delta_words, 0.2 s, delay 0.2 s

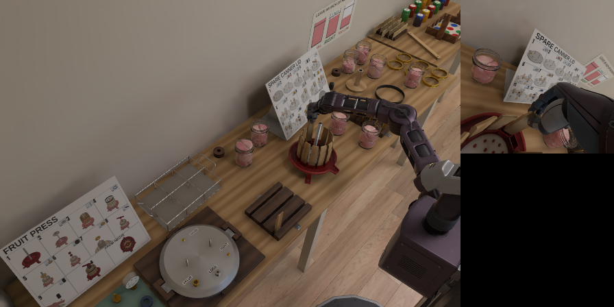R 347 1128 1228, 0 100 0, -23 0 97, 4, tips 12 29 104, 21 45 106, 5 47 105, -8 35 51, -18 33 46. Base. Camera 1331, 0 74 68, 100 0 0

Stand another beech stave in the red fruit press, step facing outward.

R left 3 down 4 near 1 cw 3 close 4t501506498i499497499m500497499r500500500l500500500 B500500500
